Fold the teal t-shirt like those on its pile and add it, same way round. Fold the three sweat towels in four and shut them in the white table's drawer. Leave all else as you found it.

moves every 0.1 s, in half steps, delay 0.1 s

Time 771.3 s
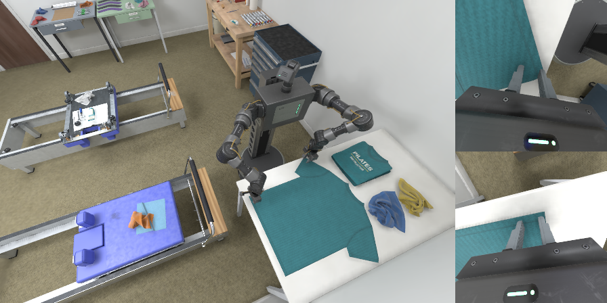C557 R535820357499600500464500593030e493721389 L643820433500600500464500593030e689710435

hold
hold
L500502500
R500502502
R500504502 L500504500
hold
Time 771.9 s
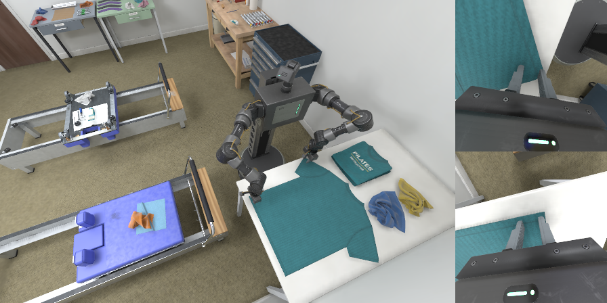C557 R535820357500600500464500593030e493721389 L643820433500600500464500593030e689710435

R500504500500500498493 L500504500500500500493
R500506498 L502504498
R500506496500500500490 L502504496500500500490
R502506494 L502504494
R502506494502500500492 L502504492500500500492
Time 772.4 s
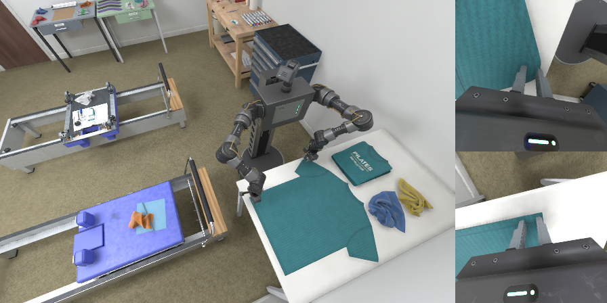C557 R535820356500600499464501593020e493722390 L643820433500600500464500593020e689710435

R502506492 L504504492
R500506492500500500497 L502504492500500500497
R502506492 L502504492
R502506494500500500497 L502504492500500500497
R502506492 L504506492
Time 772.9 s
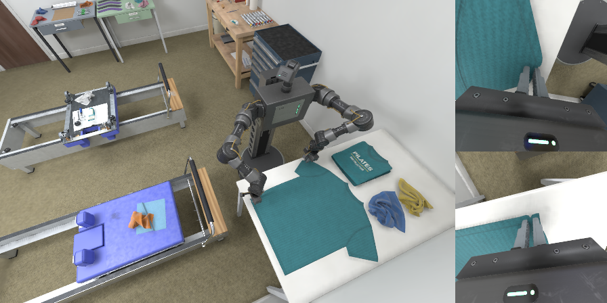C557 R536820355500600500464500593009e494722389 L643820432500600500465500594009e689710435

L504504492500500500495
R502506494
L502506496
hold
hold
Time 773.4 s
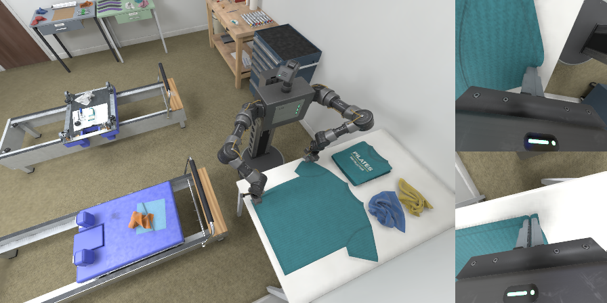C557 R536820354500600500464500593004e495722389 L644820431500600500465500594000e690710435

hold
hold
hold
hold
hold
R500504498 L500504496
hold
R500506498
L500506498
hold
hold
L500504498
hold
L500506498
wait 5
L500504498
hold
hold
L500506498
hold
hold
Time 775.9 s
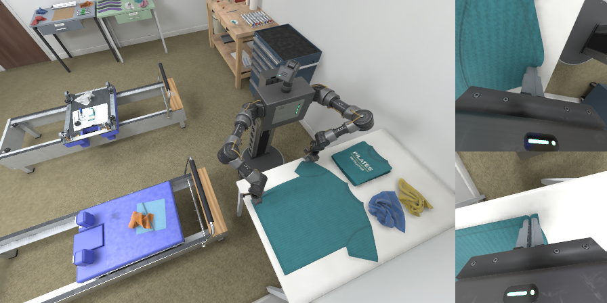C557 R536820354500600500464500593004e495722389 L644820430500600500465500594000e690710435

hold
L500504498
hold
L500506498
hold
hold
hold
hold
L500504498
hold
hold
L500506498
hold
hold
hold
L500504498
hold
hold
L500506498
hold
hold
hold
L500504498
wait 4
R498502500 L500500498
R498496500 L500494500500498500500
R498488502 L500484500
R498480504500500502500 L500476504
R498476506 L500472506
R498478508 L498474508
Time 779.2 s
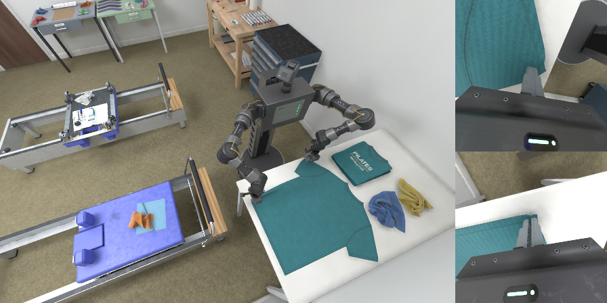C557 R536817354500600500464500593004e494720389 L644816431500600500464500593000e690708436

R496482510 L496476508
R496486512 L494476510
R496488512 L496482512
R496490510 L498486510
hold
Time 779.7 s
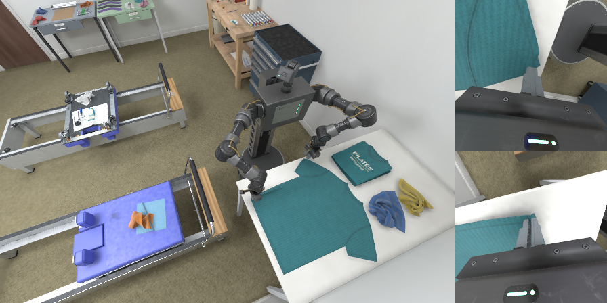C557 R535813357500600500464500593004e491718390 L643811433500600500464500593000e690703438

hold
hold
hold
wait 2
L500500492500500500514
L500502484502500500530
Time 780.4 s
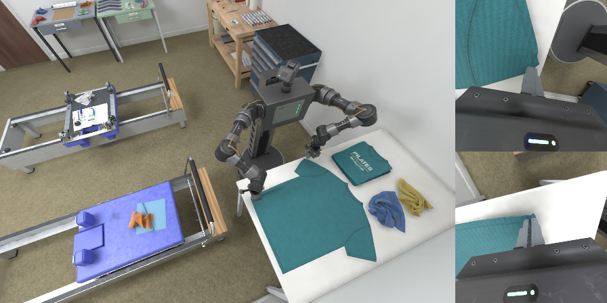C557 R535813357499600500464500593004e491718391 L643810434500600500464500593000e690702438

L500506480
L502508482500498500524
L502510484
L502514486
L500518490
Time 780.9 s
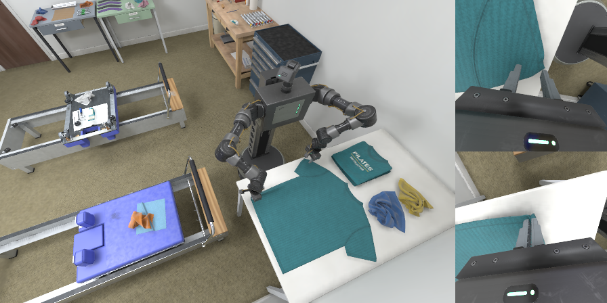C557 R535813357499600500464500593004e491718391 L643812429500600500463500593040e690703437

L500518492
L500518496
L500518498
L500512500
hold
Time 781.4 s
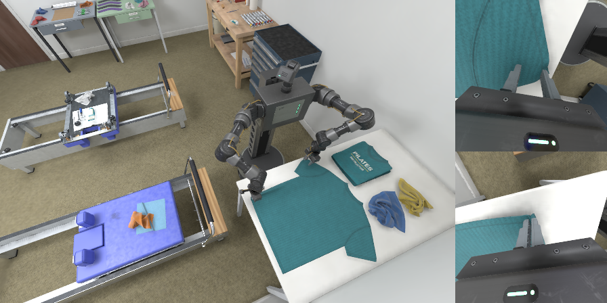C557 R535813357499600500464500593004e491718391 L643816427500600500463500593040e690708436

L500500500
L500500500
hold
L500504500500502500500
L502510500
L502512500
L500512500
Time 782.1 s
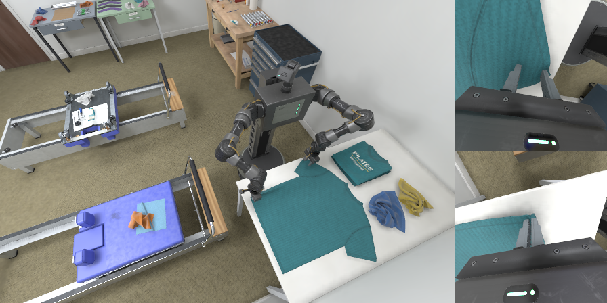C557 R535813357499600500464500593004e491718391 L643818427500600500464500593040e690709435

L498512500
L500510500e496504498
L500508500e496502498
L500500500500500500503e502502500
hold
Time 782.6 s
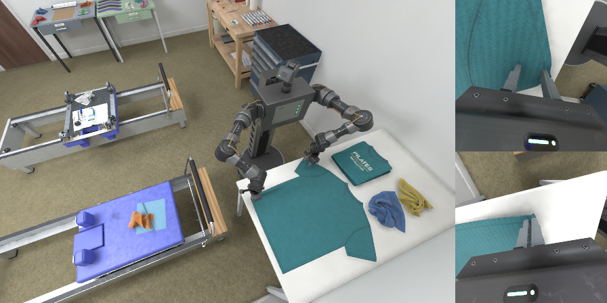C557 R535812357500600500464500593004e491718391 L643820427500600500464500593040e689710435

hold
hold
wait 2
L500500502500500500497
L500502502
L500504500
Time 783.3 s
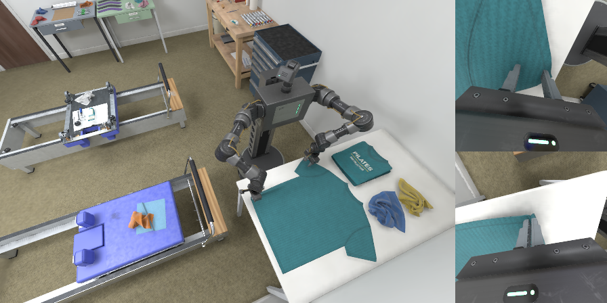C557 R535813357499600500464500593004e491718391 L643820427500600500464500593043e690711435

L500504500500500500508
L500504500500500500496
L502506498
L502506496500500500490
L502506494
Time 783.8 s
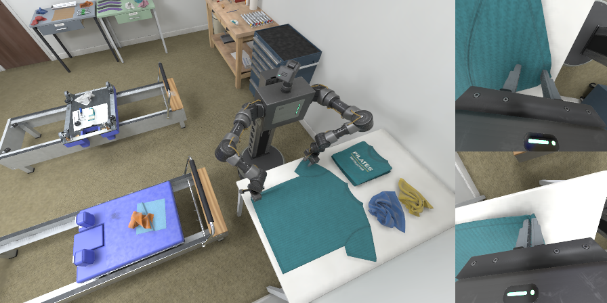C557 R535813357499600500464500593004e491718391 L643820427500600500464500593036e690711435

L504504494500500500490
L504506492500500500490
L504506492500500500497
L504504492500500500496
L504504492500500500491
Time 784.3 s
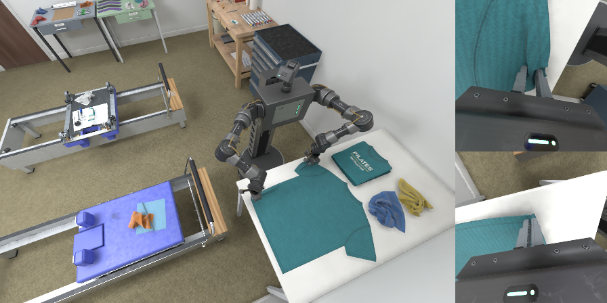C557 R535813357499600500464500593004e491718391 L644820425500600500464500593018e690711435

L504506492
L504506494
L504506492500500500497
L504506490500500500495
L504504492
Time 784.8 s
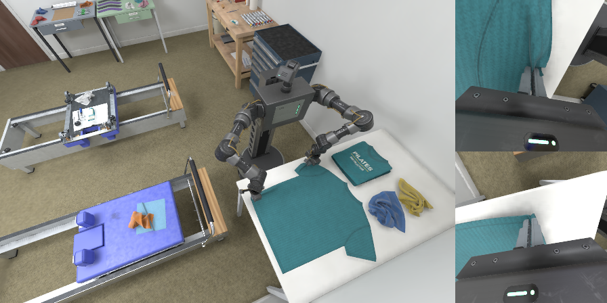C557 R535813358500600500464500593004e491718391 L644820424500600500464500593004e690711435

L504506496
L504506496
L502506498500500500490
hold
hold
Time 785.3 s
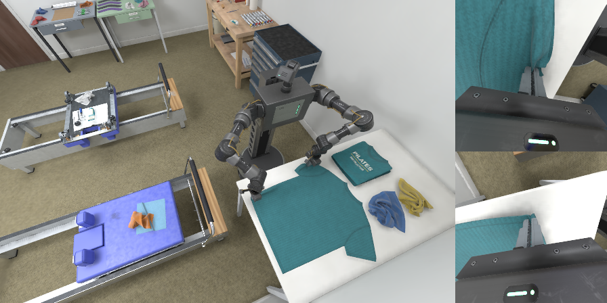C557 R535813357499600500464500593004e491718391 L645820423500600500464500593003e691711435

L502504500
hold
L502506498
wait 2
L502506500
L502504500
L500496502
L500486506
R498500506 L494474516
R496500512 L490466528498500498500
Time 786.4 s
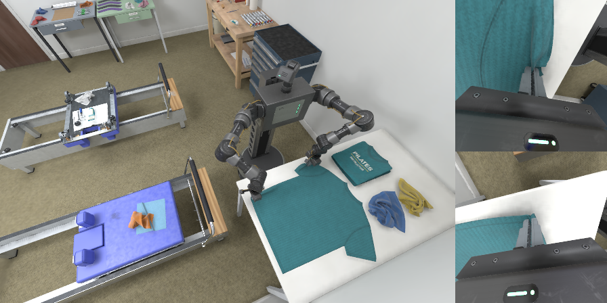C557 R535813357499600500464500593004e491718391 L645819423500600500464500593003e691710436

R490502526 L486470538
R484502536 L486478542
R482504542 L486486542502500500500
R482504546 L484490544
R482504548 L484496546
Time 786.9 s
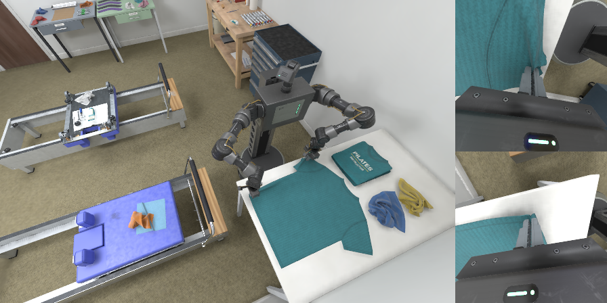C557 R532813364500600500464500593004e485718393 L641812432501600499464501593003e689705436

R482502548 L484498548
R482502546 L484498548e478494492
R480502546 L484498548e472494492
R480502546 L484498546e470496490
R482500546 L484500544e470500490
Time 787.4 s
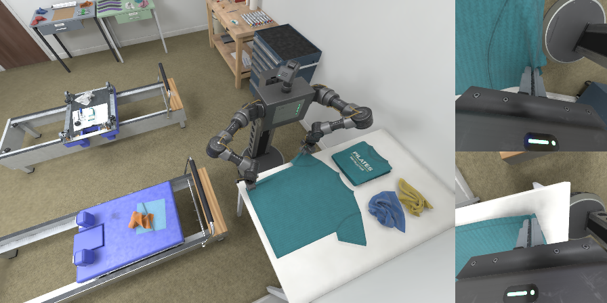C557 R527814376499600500464500593004e477720399 L637811444501600500464501593003e683704434

R486498538 L488500538
R490500528 L492500528
R496500514 L496500514
hold
hold
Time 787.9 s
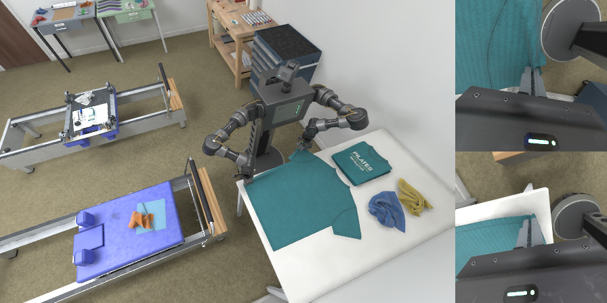C557 R523814385500600500464500593004e472721402 L634811452501600500464501593003e677704432

hold
hold
hold
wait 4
R500496498 L502488496
R502494496500500498500 L504474490
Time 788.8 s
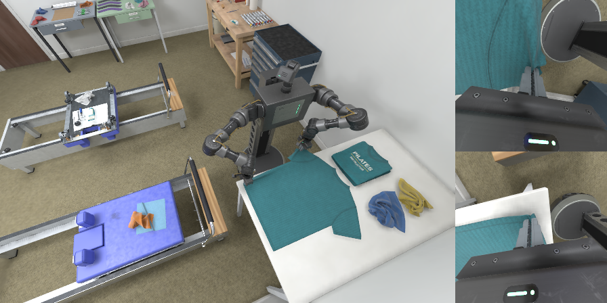C557 R524814385499600500464500593004e472721402 L634811452501600500464500593003e677704432

R504490492 L506460482500500502500
R504488490 L508452476
R504486486e512484494 L510448470
R506484486502500500500e510486494 L512450466
R506484484504500502500e516486490 L514454462502500500500
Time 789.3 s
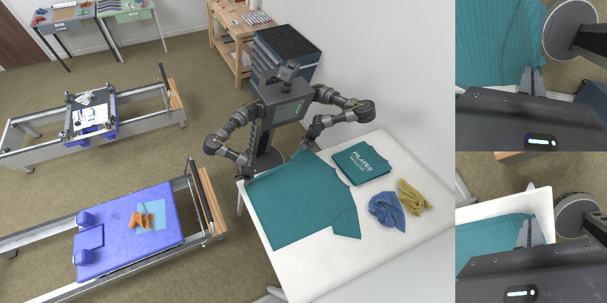C557 R524811382500600500464500593004e472719402 L636800446500600500464500593003e684694438

R506484484508500504500 L514456462
R506482482508500504500 L516458458502500502500
R508482480508500502500 L518462456
R508486480508500502500 L518468454502500500500e516478520
R508488478508500504500 L518472450502500500500e510482516
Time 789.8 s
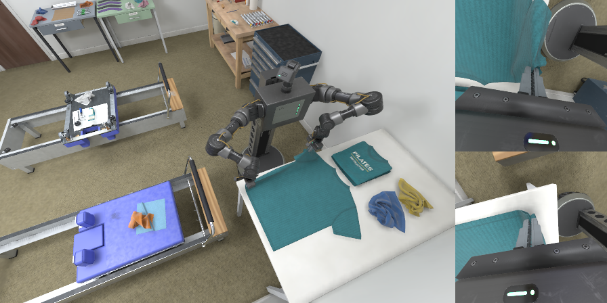C557 R526807377498600507464493593004e477716399 L640789436499600501464498593003e691686445

R506490476508500504500 L520476446504500500500e508490510
R508492476510500504500 L522484446e510496506
R510496478510500504500 L522488446502500502500e504500502
R510496478510500504500e542486480 L522490446
R508496478510500504500e546482480 L522490444502500500500
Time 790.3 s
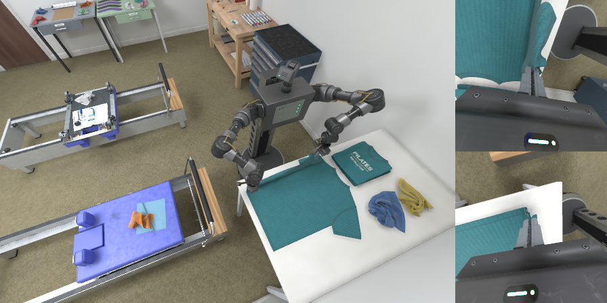C557 R528805372495599515464484592004e486713394 L646784422498600504464495593003e693684448

R508496476508500504500e544484482 L520494444502500500500
R510500476508500504500 L520500444502500500500
R510502476510500504500 L522504444502500502500
R508504478510500504500 L522510444502500502500
R508506478508500504500 L522516446502500500500
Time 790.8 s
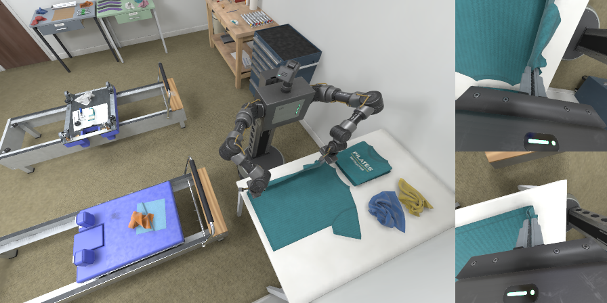C557 R531805365491597524465475590004e497711389 L651784407497600507464493593003e692686446

R508510480508500504500 L520520448502500500500
R508512480510500504500 L518524450502500500500
R508512480510500504500 L518528450502500500500
R508514480510500504500 L518532452502500502500
R508516482510500504500 L518536454502500502500
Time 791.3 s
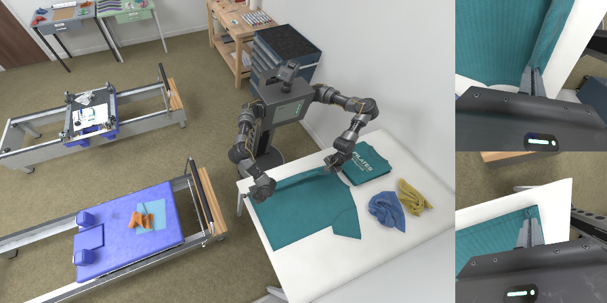C557 R533807360488594532466466588004e510714385 L657790394496600509464490593003e686693440

R506518484510500504500e566518488 L516540458502500500500e480550474
R506518484510500504500e570520490 L514544462502500500500e480554474
R506518486508498504500e568526492 L514546466502500500500e480558476
R504518488508500504500e558530494 L512550470502500500500e480558478
R502516490506500502500e550532496 L510554474e482560482
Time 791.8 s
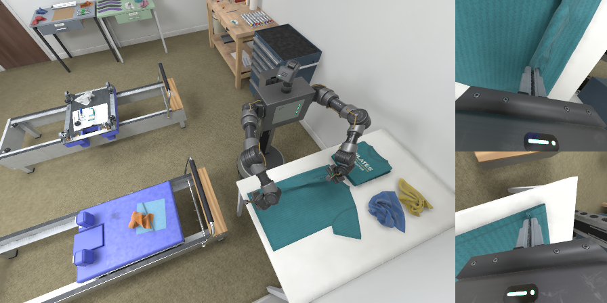C557 R535812356485590540467457584004e527720382 L661801383495599512464487592003e681706433

R502514490504500502500e542540498 L508556478502500500500e480562482
R504514494e538548500 L506556482e482560486
R504512498502500502500e526534500 L506546488
R502508502 L504534492500500500500
L502518498
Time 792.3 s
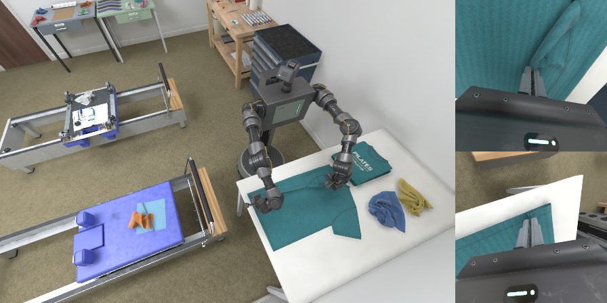C557 R535816354483589543468454583004e538729381 L663815379495599513464486592003e675721429

hold
hold
hold
L500500500
hold
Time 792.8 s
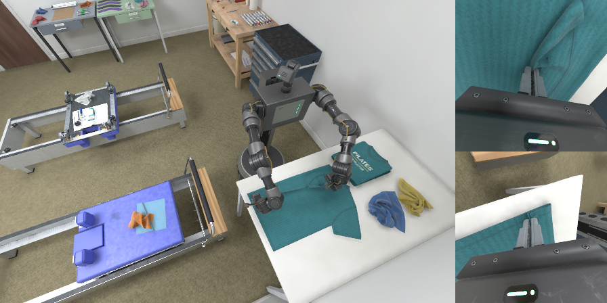C557 R536816354483589543468454583004e538730381 L663816378495599513464486592003e675723428

hold
hold
R500500500
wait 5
R502500494498500498510 L502502496500500500511
R504500488496500496522 L502502490500500500525
R504502482490500496500 L504502484498500498500
R506500478484500494522 L506502480494500498529
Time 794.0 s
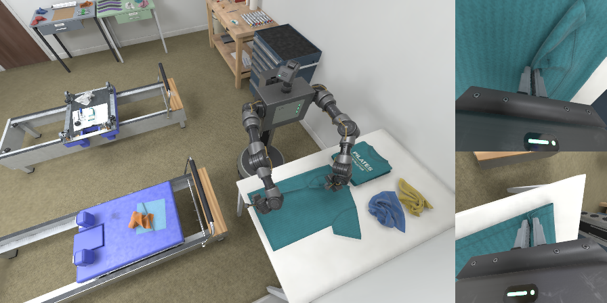C557 R536816353485590541467456584017e538730381 L663816377495599513464486592012e674723428

R508496474478500492500 L510500478488500496500
R512490472474500490504 L510494476486500494500
R514480470470500488500 L512484474486500494500
R514470466468500488500 L510474474488500496506
R514460462470500488500 L506458480492500498500
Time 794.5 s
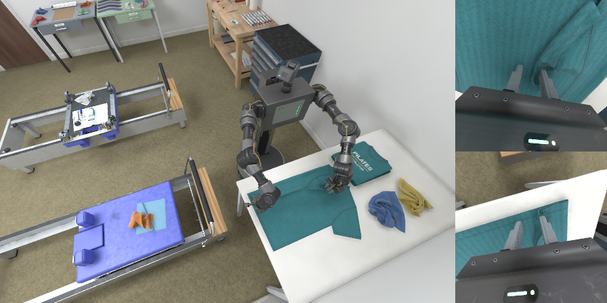C557 R539814345492597521464478591035e521723382 L666815371499600503464497593040e674723428

R518452456472500488505 L504446488
R518444454478500490500 L504440494
R516448458484500494500 L502444498
R510466474 L500464500
hold
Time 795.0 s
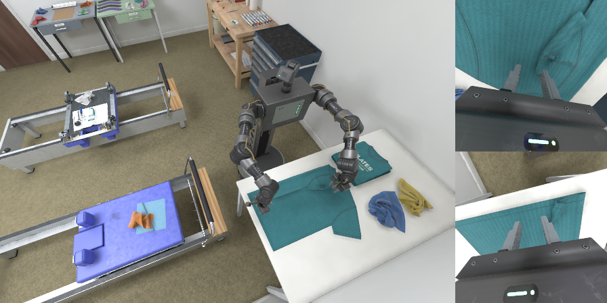C557 R543801335500600501464499593040e512715384 L666801368500600500464500593040e674714429

R500500498
R500502500 L500500500
R500502502500500500496 L500498502500500500497
R496500514 L498500508
R492500526500500500489 L494500516
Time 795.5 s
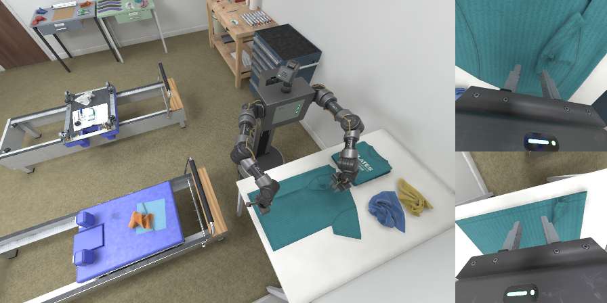C557 R543801334500600501464499593040e513714384 L666801369500600500464500593039e674713429

R486502540e454488514 L490502526500500500493
R484506552500500500492 L488504534500500500485
R482508558 L486508540
R482512558500500500491 L486512542500500500490
R482518556 L486518542
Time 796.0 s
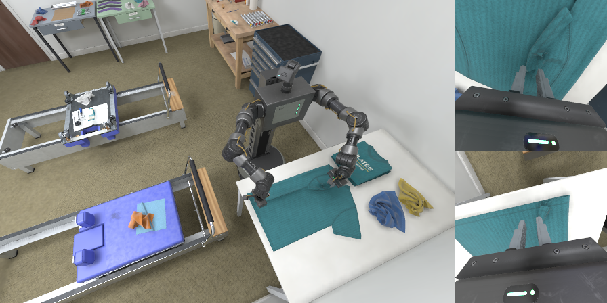C557 R539802346500600501464499593015e501713388 L663802376500600500464500593015e681710432

R484522554500500500495 L486522542500500500495
R484528552500502500500 L484528544e532516508
R486532548500502500495 L484534542500500500495
R490542538500500500500 L488544534
R494548526 L492548524
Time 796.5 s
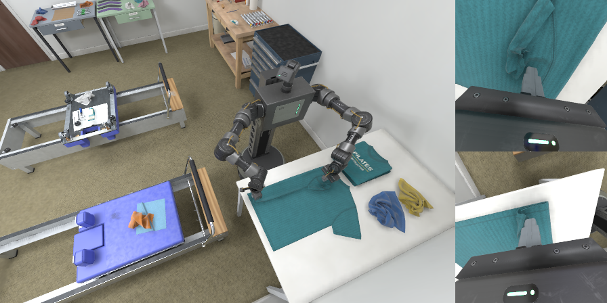C557 R535809360500600500464500593000e490716392 L659809387500600500464500593000e689713434

R496544512 L496542512
R500534500 L500532500
R504518488 L506518484
R508506480 L510508474
R508500474 L512500468
